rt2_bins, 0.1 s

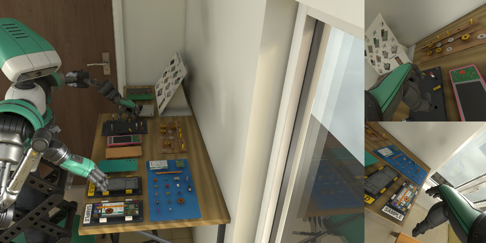R 322 -435 1029, 0 0 -100, 100 0 0, 96, tips 15 -12 123, 21 106 124, 4 106 125, -13 107 122, -28 104 102. L 459 201 920, 0 0 -100, -92 -38 0, 25, tips 16 -18 107, 17 -73 108, 7 -43 74, -10 -40 66, -21 -39 60. Base. Camera 495 -1339 1761, 13 87 -48, 99 -14 3

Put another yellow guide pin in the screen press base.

0 128 128 128 128 128 128 0 128 128 128 128 128 128 128 128 128 128 128 128 128 128 128 128 128 126 128 128 127 223 128 126 128 128 129 128 128 128 128 128 128 128 128 128 128 128 128 128
